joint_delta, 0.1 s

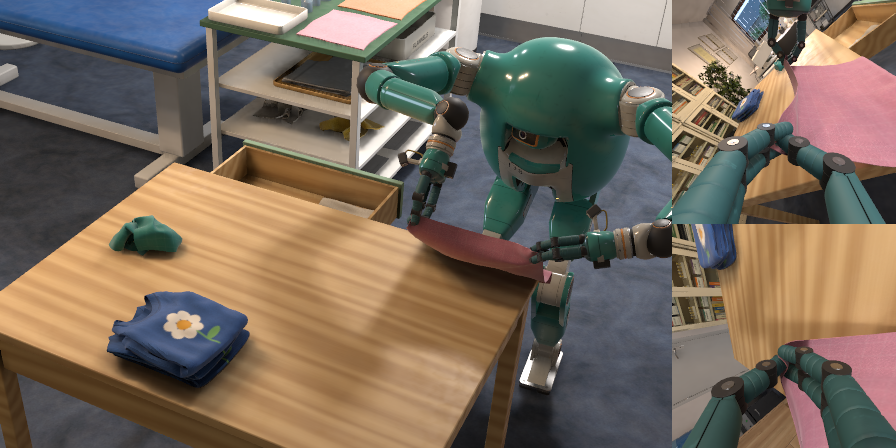R joints 128 53 -72 85 -120 77 63, 737 -92 925, 71 1 -71, -71 0 -71, 0, tips 0 -5 146, 12 2 146, -12 5 148. L joints 121 66 -89 52 -3 61 136, 739 167 922, 28 -92 -29, -71 0 -71, 0, tips 0 1 144, 12 1 145, -12 -5 148. Torso joints 272. Base. Camera 2286 463 1978, -76 -36 -55, -44 90 2

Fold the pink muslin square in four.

R498496499488499494493501t500517491i500489495m500484493 L498487501475500512498500t500486492i500510495m500516491 B500500500
